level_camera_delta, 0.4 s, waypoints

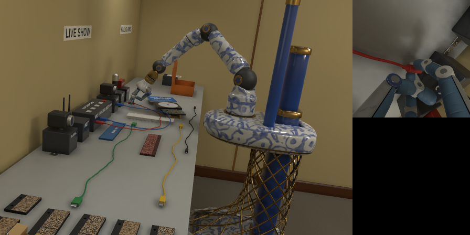R -189 477 1923, -50 86 5, -86 -50 8, 22, tips 0 28 102, 13 6 148, -13 6 147. Base. Camera 508, 3 27 96, 99 -12 0

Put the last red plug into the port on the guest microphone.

R500495500500500500482t500500500i486498495m512496495 B500500500
